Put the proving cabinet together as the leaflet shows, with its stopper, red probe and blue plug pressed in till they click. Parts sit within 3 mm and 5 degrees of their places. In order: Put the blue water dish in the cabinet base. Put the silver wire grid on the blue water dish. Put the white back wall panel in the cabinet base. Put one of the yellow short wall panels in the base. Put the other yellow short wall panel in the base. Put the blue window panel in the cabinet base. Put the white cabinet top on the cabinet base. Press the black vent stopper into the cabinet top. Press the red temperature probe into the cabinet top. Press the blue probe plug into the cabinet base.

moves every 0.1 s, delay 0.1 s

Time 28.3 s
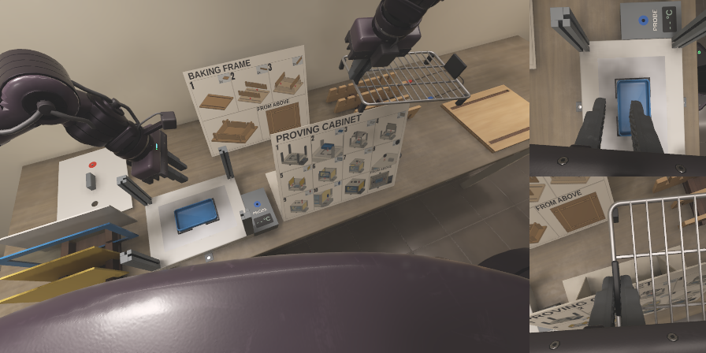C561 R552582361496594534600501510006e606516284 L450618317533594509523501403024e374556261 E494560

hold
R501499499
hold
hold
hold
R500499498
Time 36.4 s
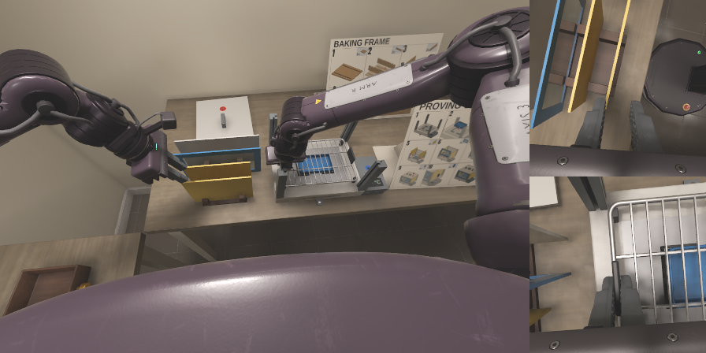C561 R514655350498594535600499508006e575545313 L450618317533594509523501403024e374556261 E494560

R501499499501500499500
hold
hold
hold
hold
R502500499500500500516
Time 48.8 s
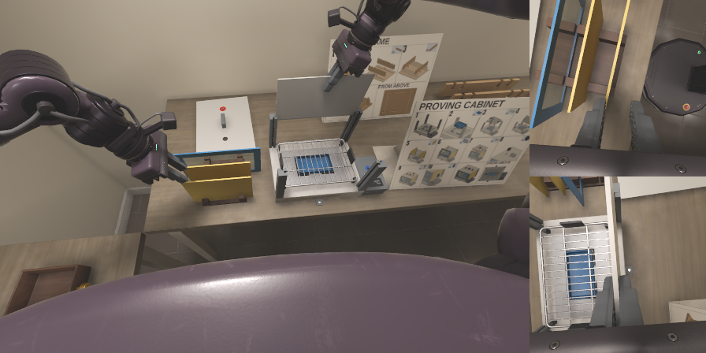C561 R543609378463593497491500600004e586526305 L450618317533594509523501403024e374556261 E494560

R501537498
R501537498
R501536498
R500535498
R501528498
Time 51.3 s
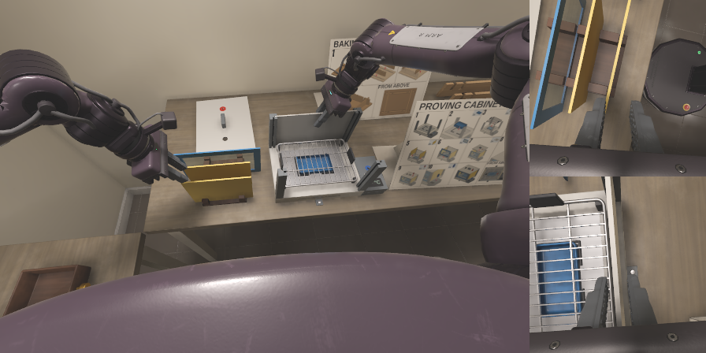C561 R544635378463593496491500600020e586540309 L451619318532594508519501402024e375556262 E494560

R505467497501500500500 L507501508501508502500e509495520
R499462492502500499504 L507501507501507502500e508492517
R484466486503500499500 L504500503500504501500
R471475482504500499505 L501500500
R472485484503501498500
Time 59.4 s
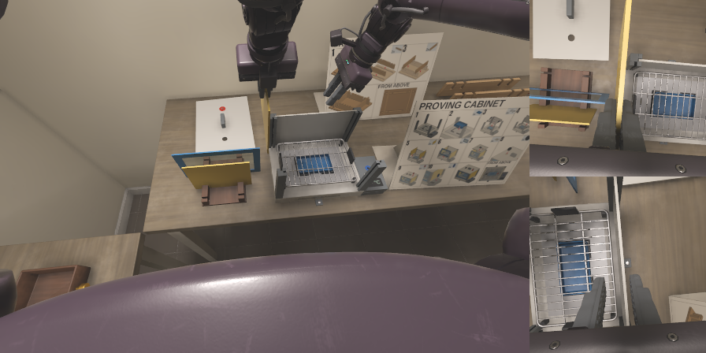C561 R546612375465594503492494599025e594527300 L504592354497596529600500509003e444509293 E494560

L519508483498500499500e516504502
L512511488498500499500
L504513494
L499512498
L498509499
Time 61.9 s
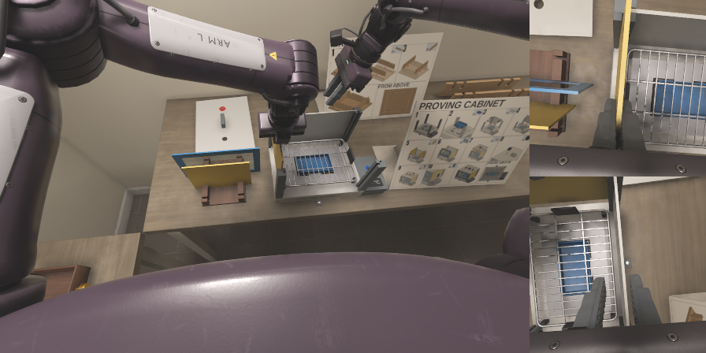C561 R546612375465594503492494599025e593527300 L509629349497595530600500509003e451527302 E494560

L500519498
L500513498
L500510498
hold
hold
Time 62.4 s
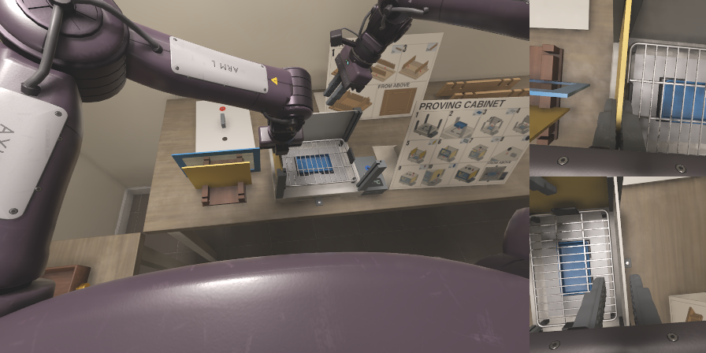C561 R546612375465594503492494599025e594527300 L510637349497595531600500509003e452532303 E494560

hold
L499500499500500500516
hold
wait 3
L499499499
hold
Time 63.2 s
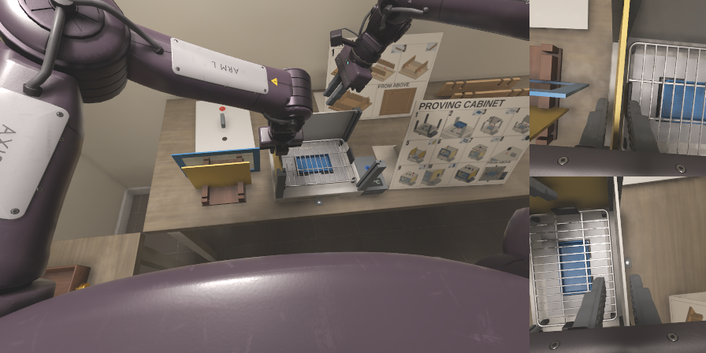C561 R546612375465594503492494599025e593527300 L510637349497595530600500509019e452532303 E494560

hold
hold
hold
hold
hold
L499488495
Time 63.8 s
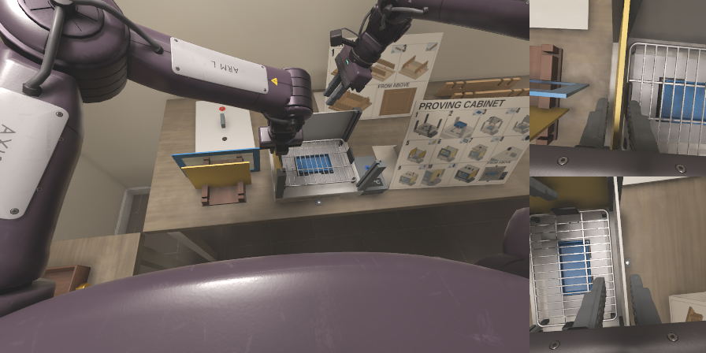C561 R546612375465594503492494599025e593527300 L510637349497595530600500509019e452532303 E494560

L498476491500501500503
L494466487499504500500
L489463485498508501504
L483473488498512501500
L479487492498516501500
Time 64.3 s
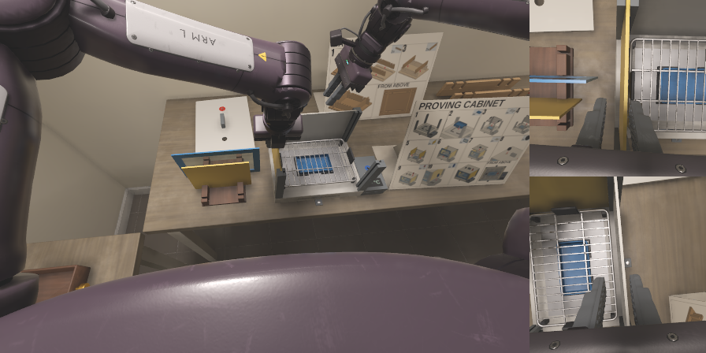C561 R546611375465594503492494599025e593527301 L505621343500596529600501497023e443521300 E494560

L477494494498517501500
L477496495497517501500
L477498494497517501500e477492493
L477499494498517500500
L477499494499517500500
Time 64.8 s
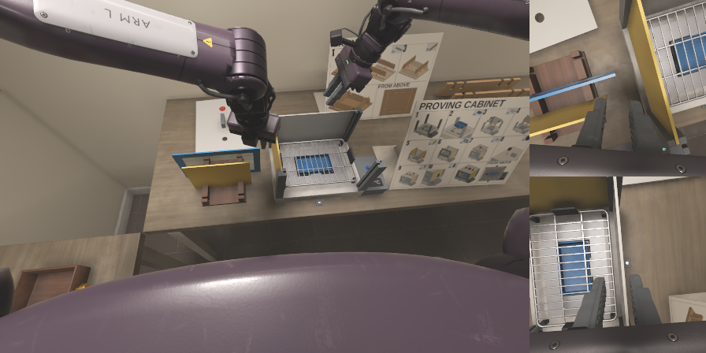C561 R546612375465594503492494599025e593527300 L493620341507597524594502465023e429516296 E494560

L477499493499517500500
L477499494499517500500
L477500495499517500500
L476500494500517500500
L477499494500517499500
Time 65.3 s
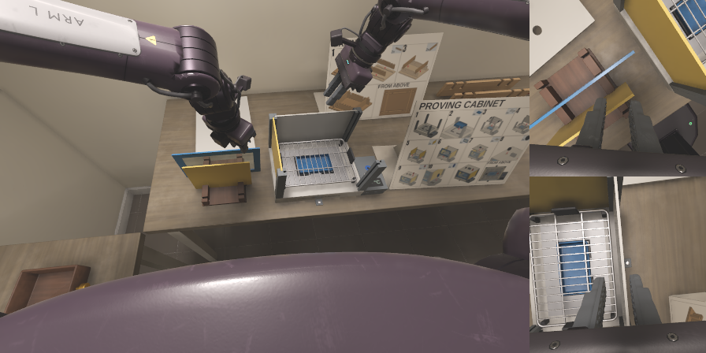C561 R546612375465594503492494599025e594527300 L481620339514597519577502437023e415514291 E494560

L477499494500517499500e473509491
L477499494500518499500e472514492
L477500494500518499500e472515491
L477500494501517499500e474514489
L477499494501517498500e475514488
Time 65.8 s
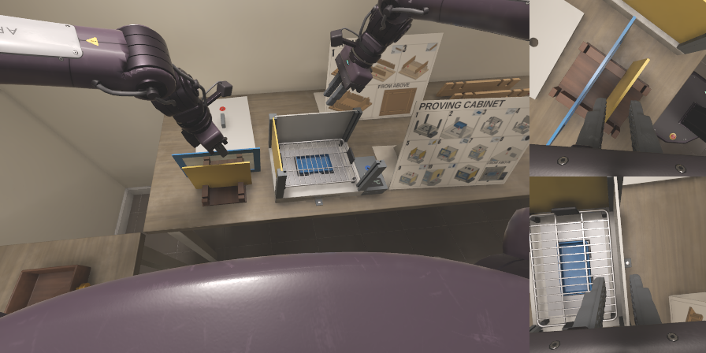C561 R546612375465594503492494599025e594528301 L469620336522597514552501415023e400520284 E494560

L477499494501517498500e476514487
L477499494502517499500e479514487
L478499494502517499500
L478499494502517498500e484509487
L479499495502516498500e484512488
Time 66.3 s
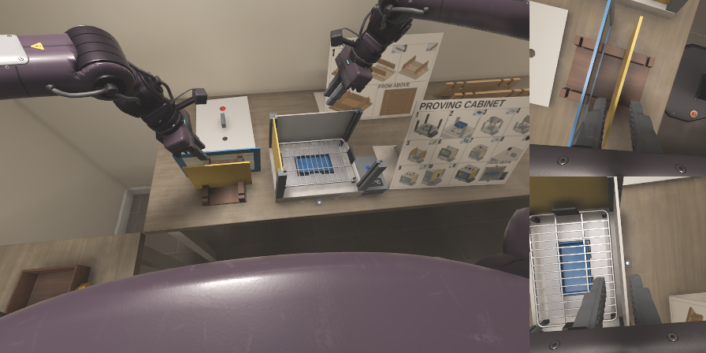C561 R546612375465594503492494599025e594528301 L455619334529595509519503402023e388526276 E494560

L483500496502512498500
L489500496501508499500
L495499498501504500500
hold
L500499499500500500500
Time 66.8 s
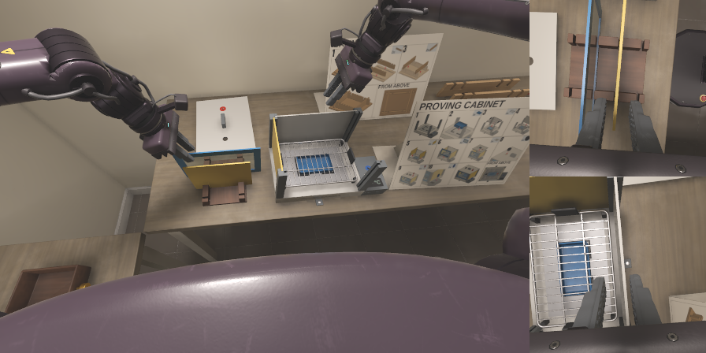C561 R546612375465594503492494599025e594528301 L452620333532595507509505401023e384528272 E494560

hold
L501501499
L506508499
L512516500
L518525502499500500500
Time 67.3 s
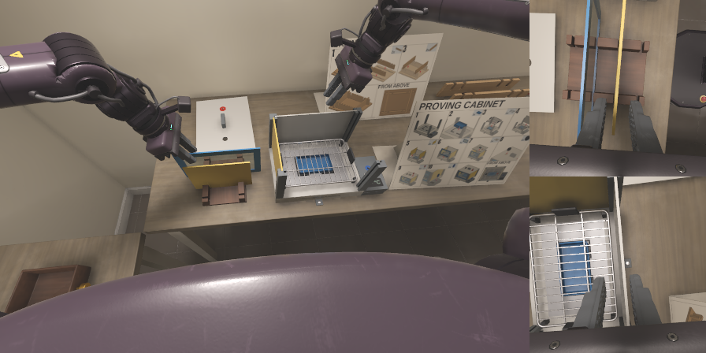C561 R546612375465594503492494599025e594528301 L454623333532595507509504401023e386530275 E494560

L522531503
L519532503
L514528501
L509524500
L507520499
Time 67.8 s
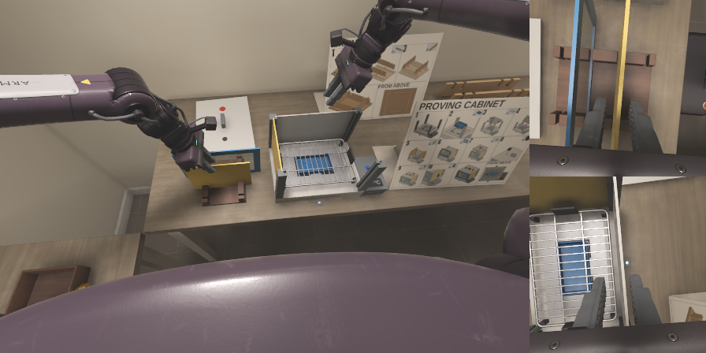C561 R546612375465594503492494599025e594528300 L463641335532595506509503400023e392537285 E494560

L505515499
L503510499
L501505500
hold
hold
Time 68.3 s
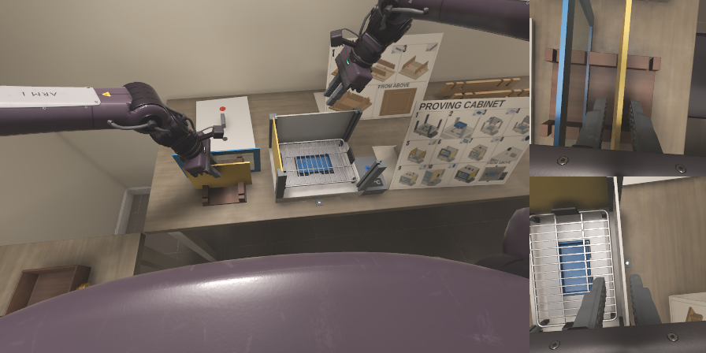C561 R546612375465594503492494599025e594528301 L465645335532595506509503400023e394540287 E494560

L500499498500500500477
hold
hold
hold
hold
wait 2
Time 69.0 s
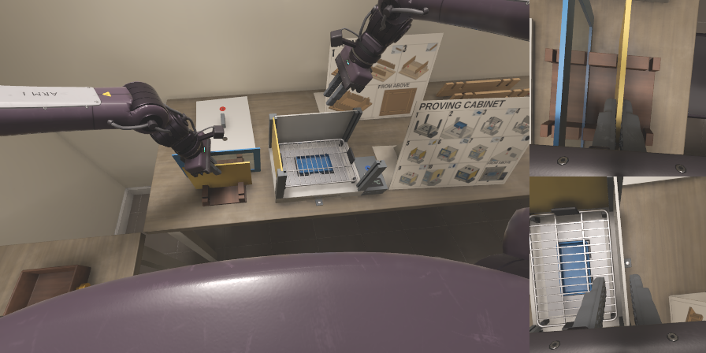C561 R546612375465594503492494599025e594528301 L465645335532595506509503400003e394540287 E494560

hold
R490500493 L499487498e501492499
R478501488 L499473498e498485495
R466502482 L500458496e496480491
R457503478 L499449493e494477487
R454504476 L499447486e492477483
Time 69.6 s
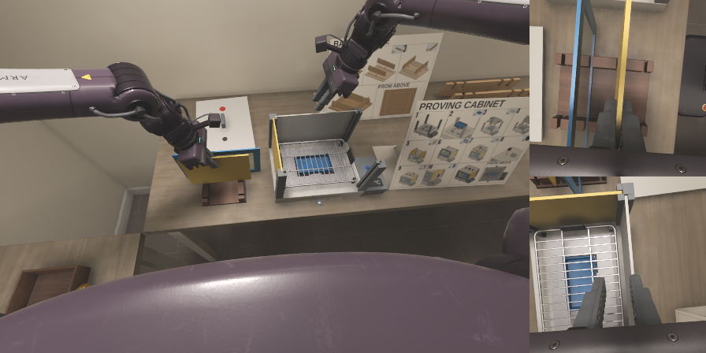C561 R530613368465594503492494599025e593528301 L464625333532595506509503400003e391531282 E494560

R453504477 L498450478e489480479
R453504477500500501500 L498452472e487483476
R453504477 L498454469e487485474
R453504477 L498454467e488487473
R454504476 L498454467e488489473
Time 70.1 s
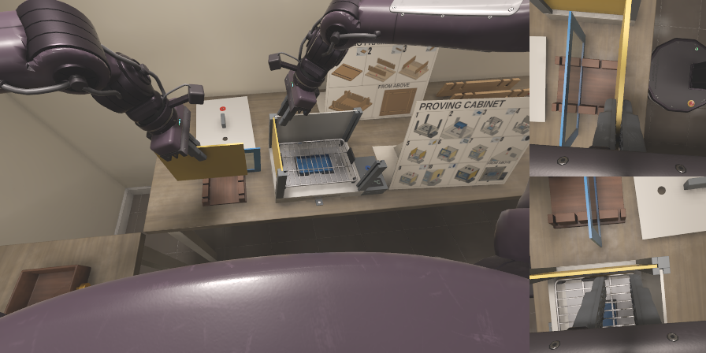C561 R507616357465594503492494599025e586529306 L463602320532595506509504400003e384522268 E494560

R455503477 L498455467e489491474
R457503479 L499458468e492492476
R467503483 L500466475
R478502488500499501500 L500476483
R490501494 L501487491
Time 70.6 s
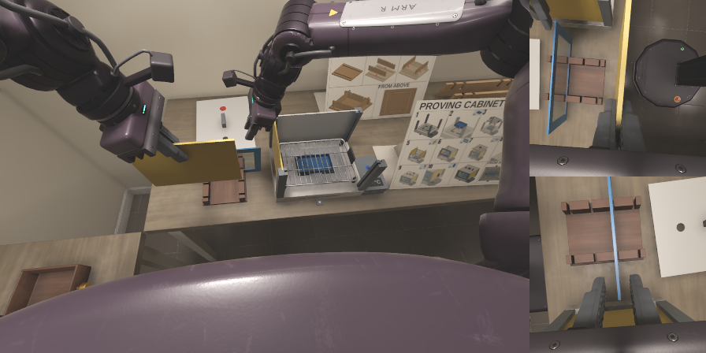C561 R487618348465594503491494599025e575531311 L462582306532595506509504400003e380518256 E494560

hold
L503499499
hold
hold
hold
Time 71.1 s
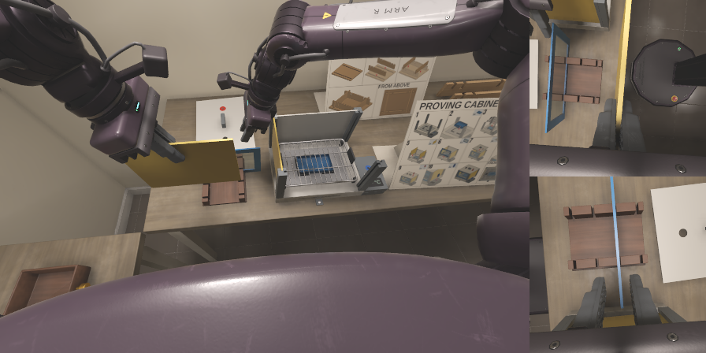C561 R486618348464593502491494599025e575531311 L462582305532595506509503400003e379518255 E494560

hold
R502499499 L502499499
hold
hold
hold
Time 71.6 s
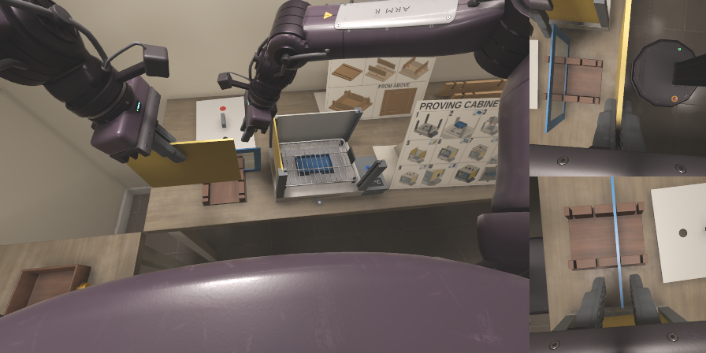C561 R486618348464593502491494599025e575531311 L463581305532595506509503400003e380518255 E494560

hold
R491507498
R480516498
R469525498499500500500
R463531498498500500500
R467533498
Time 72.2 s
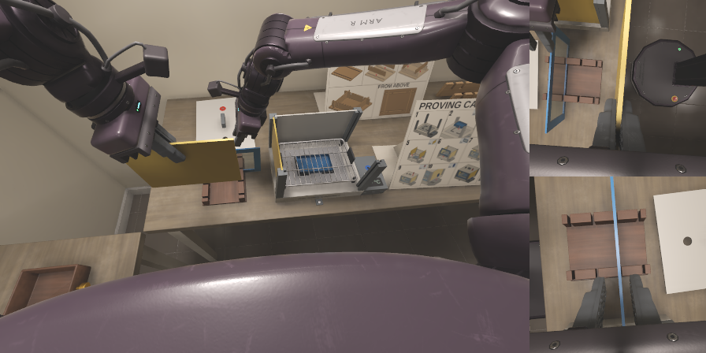C561 R476626348464593501491496600025e562538315 L463581305532595506509503400003e380518256 E494560

R477531498
R485528498
R491525498
R495519498
R497512498
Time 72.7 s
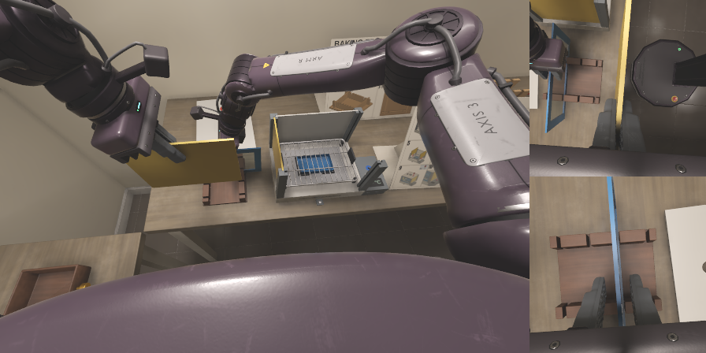C561 R465643347464593500491496600025e552547316 L463581305532595506509503400003e380518256 E494560

R499506499500501500500
hold
R501499499
R501498499500500500475
hold
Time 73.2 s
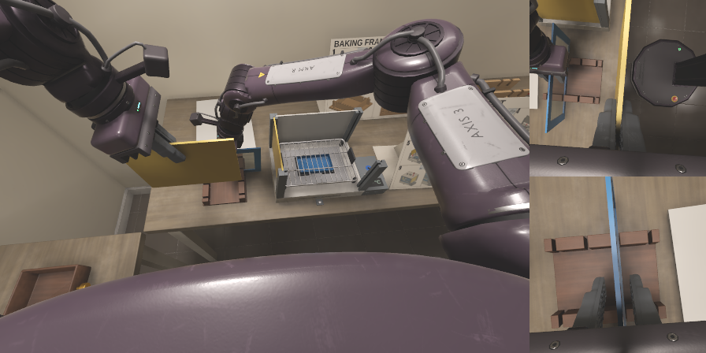C561 R464645347465594500492497600025e551548316 L463582305532595506509503400003e380518256 E494560

hold
hold
hold
hold
hold
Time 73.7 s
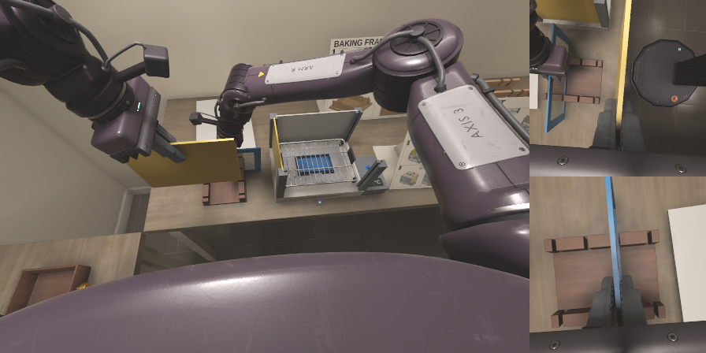C561 R464645347465594500492496600004e551548316 L463582305532595506509503400003e380518255 E494560

hold
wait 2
R502488498
R502474497
R501458497
R501448497
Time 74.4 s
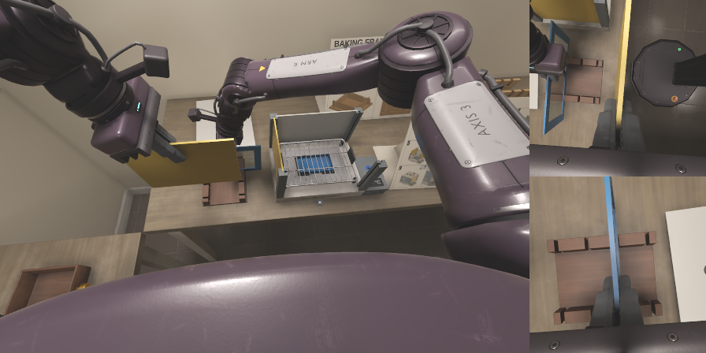C561 R464635346465594500492497600004e553542315 L463582305532595506509503400003e380518255 E494560

R503444499
R504444500
R505444502
R506444503
R509446504
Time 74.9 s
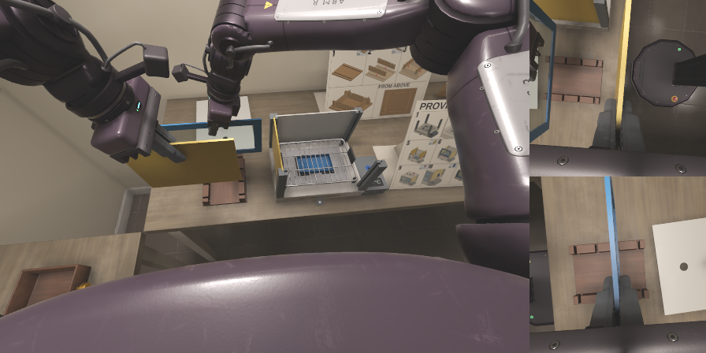C561 R465608347465594500492497600004e557527312 L463581305532595506509503400003e380518256 E494560

R514450507
R526462515
R538476523
R545485528
R546487530
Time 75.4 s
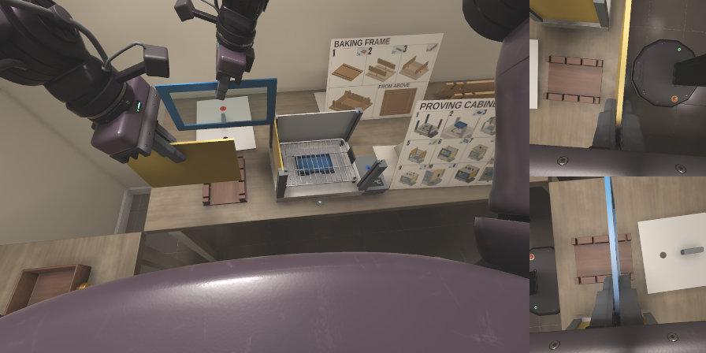C561 R481587358464593500492497600004e565518308 L463581305532595506509503400003e380518256 E494560

R545487529
R542487526
R533490519
R523493512
R512496506
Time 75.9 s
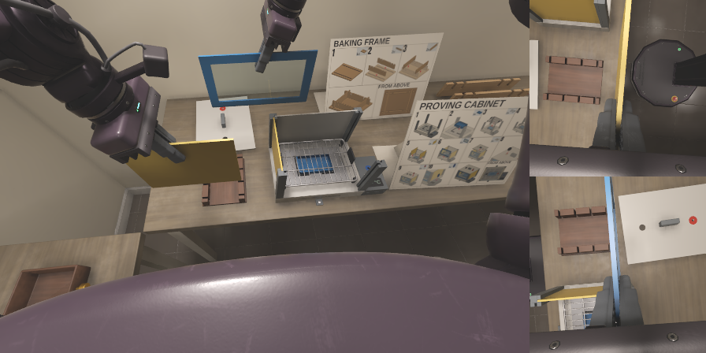C561 R499582370464593500492497600004e569516306 L463582305532595506509503400003e380518255 E494560

R504498501
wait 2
R501499498
hold
R502500498
hold
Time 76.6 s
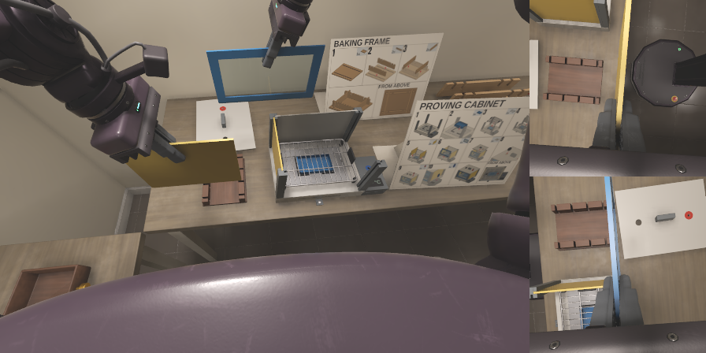C561 R501581371465594500492497600004e569516306 L463581305532595506509503400003e380518255 E494560

hold
hold
B501498500
B503490500
B507480500
B511469500
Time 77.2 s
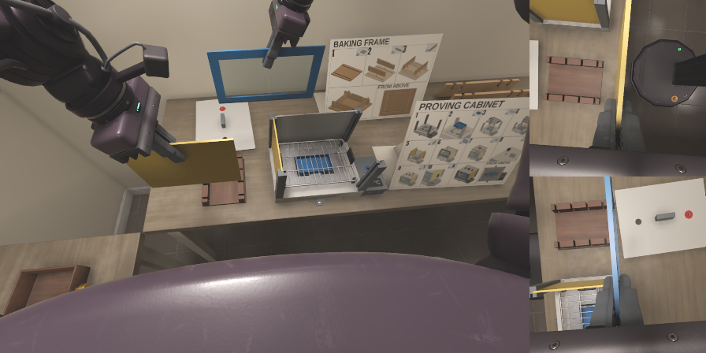C561 R502581371465594500492496600004e572516307 L463582305532594506509503400003e382518257 E494560

B515460500
B517452500
B519446500
B521442500
B522440500
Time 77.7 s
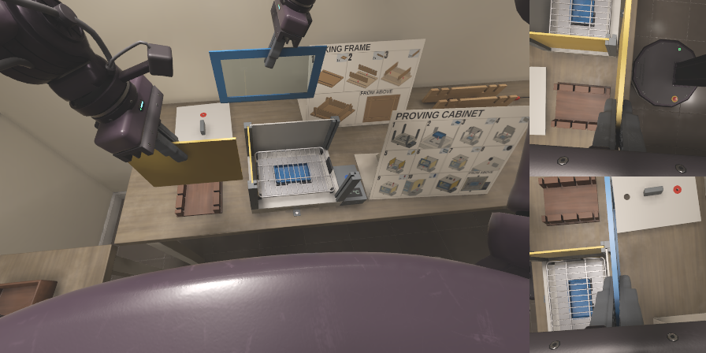C561 R502582371464593500492497600004e569516306 L463582305532595506509503400003e380518256 E494560

B522440500
B521441500
B520444500
B519448500
B517455500
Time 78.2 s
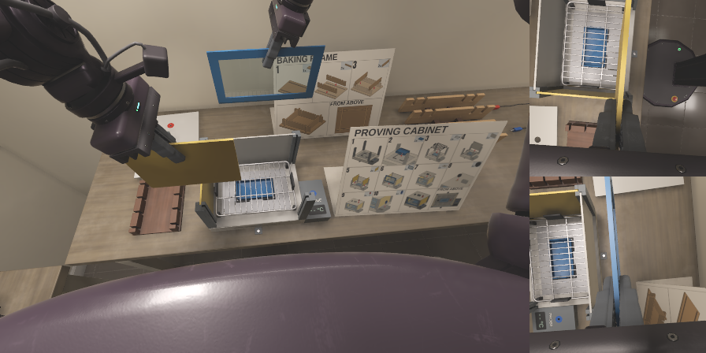C561 R501582371464593500492497600004e571516307 L462581305532595506509503400003e382518256 E494560

B513463500
B509473499
B506483500
hold
hold
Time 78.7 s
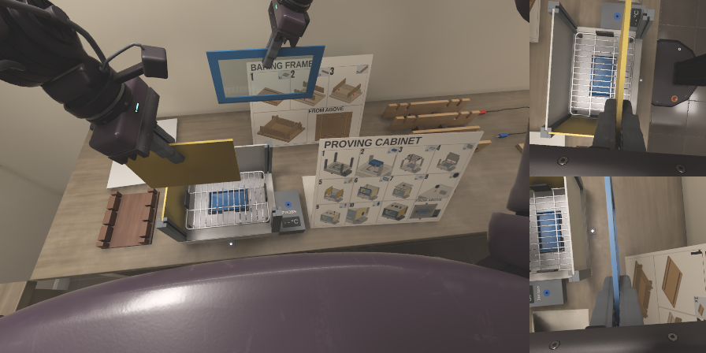C561 R501581371464593500492497600004e568515305 L462581304531595506509503400003e378519254 E494560

hold
hold
hold
hold
hold
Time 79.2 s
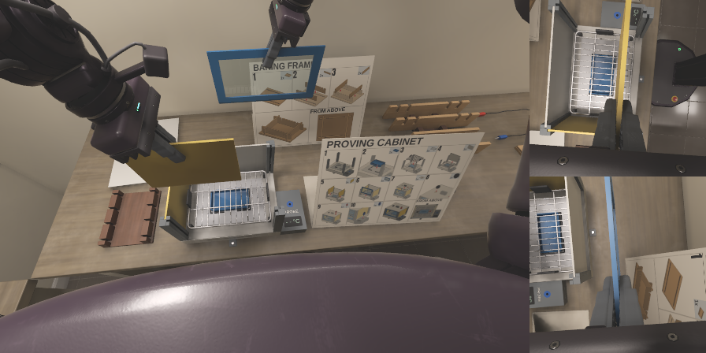C561 R502581371465594500492497600004e570516306 L463582305532595506509503400003e380518256 E494560

hold
hold
hold
L503500500500496501500
L507501502499492501500
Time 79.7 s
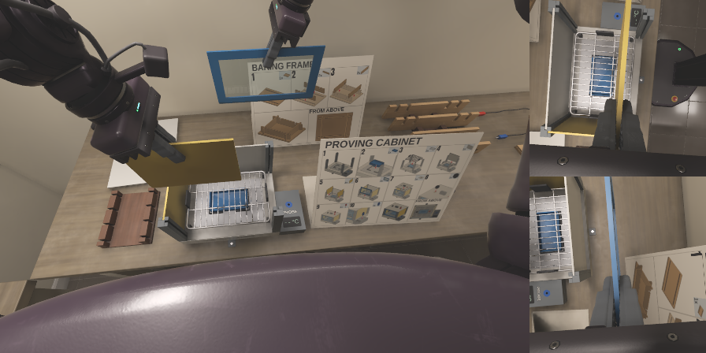C561 R502581371465594500492497600004e570516306 L463582305531595506511503401003e380518256 E494560

L510502503498488502500
L512502504498485502500
L513502505499483502500
L513502504499483502500
L512502504499483502500
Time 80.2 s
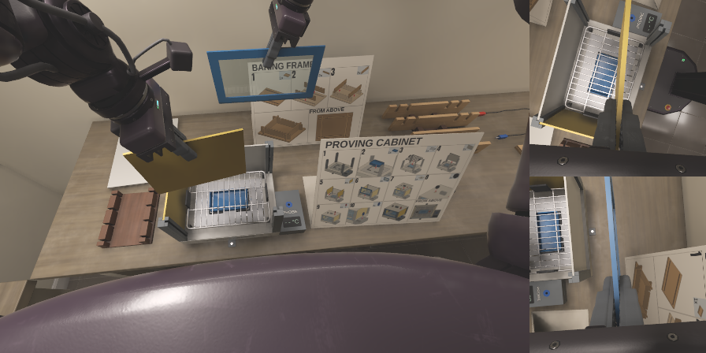C561 R501582371465594500492497600004e569516306 L468583308526596511536501407003e386514263 E494560

L512502504499483501500
L513502504499483501500e516490514
L513503504499483501500
L512503505500483501500
L512502505500483501500
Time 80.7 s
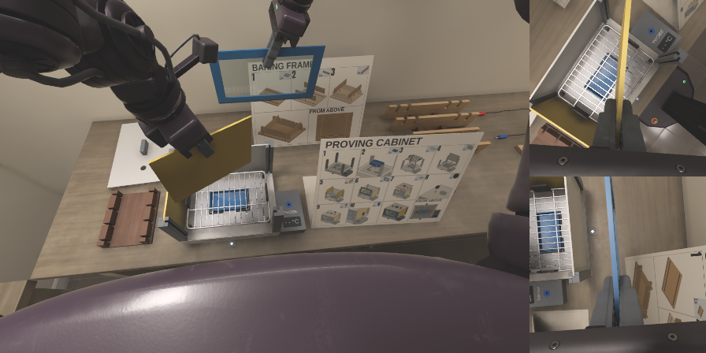C561 R501582371465594500492497600004e569516306 L475585311518597516566500425003e394509270 E494560

L512502504500483501500
L512502504501483501500
L512502504501483500500
L512502504501483500500
L512502505502482500500
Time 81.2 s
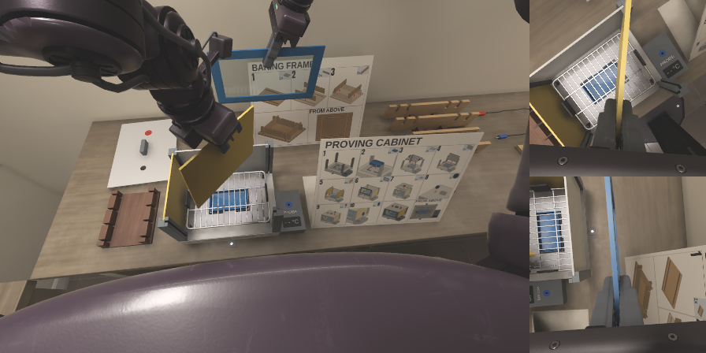C561 R501582371465594500492497600004e569516306 L481587314512597521585501448003e404506278 E494560

L512502505502482500500e522494511
L512502504502483499500e522495510
L512502504502483499500e521496510
L512502504502483499500e523493507
L511502504503483499500e525490503
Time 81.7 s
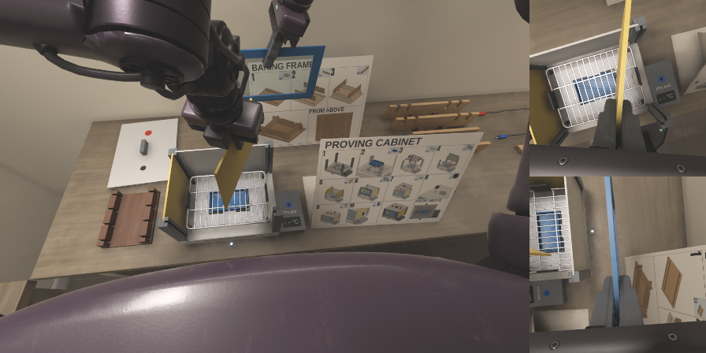C561 R501582371465593500492497600004e569516306 L488589317504596527598502479003e416503282 E494560

L511502504503484499500e524493503
L511502504503485499500e521498506
L508501503502488499500e516500507
L505500501502491499500e511501505
L502500500e505501503
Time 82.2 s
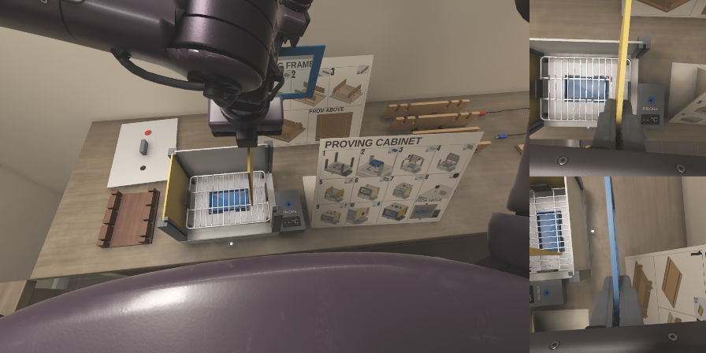C561 R501582371464593500492497600004e569516306 L493590320497595532600500508003e426500284 E494560

hold
hold
hold
hold
hold
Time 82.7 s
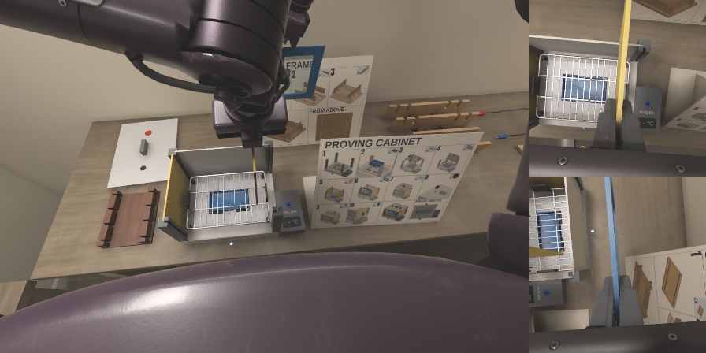C561 R501582371464593500492497600004e569516306 L494590320497595532600500508003e427500284 E494560

hold
L499499499
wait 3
L510502499499499500500
L521505501498499500500
L527508502497500500500
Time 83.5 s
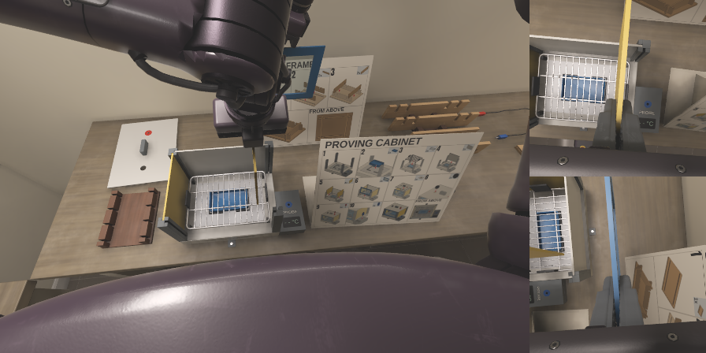C561 R501582371465594500492497600004e569516306 L497591321497595531600500509003e432501286 E494560

L527510502
L518512500499500499500
L507512499
L500511498
L497508499
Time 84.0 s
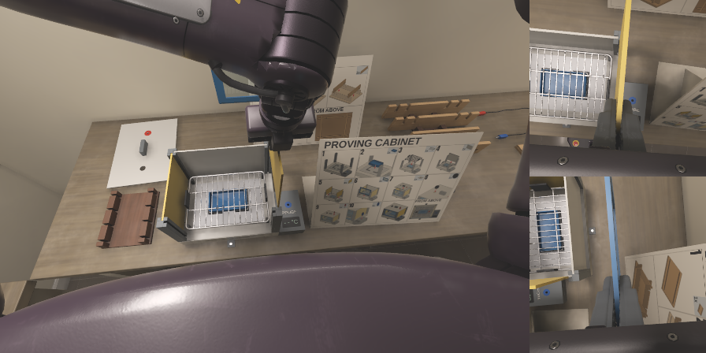C561 R501582371464593500492497600004e568516306 L506598322498596528600500509003e439505290 E494560

L498504501
L499501503
L500501500502500501500
L500502497505500501500
L499501496
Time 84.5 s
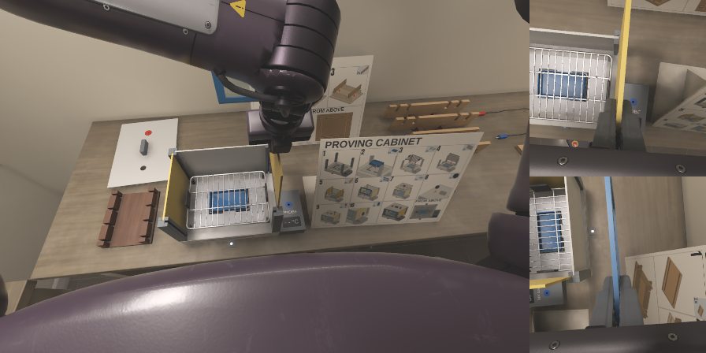C561 R501581371464593500492497600004e569516306 L506600322497595530600500509003e440506291 E494560

L499500497
hold
hold
L499499498
hold
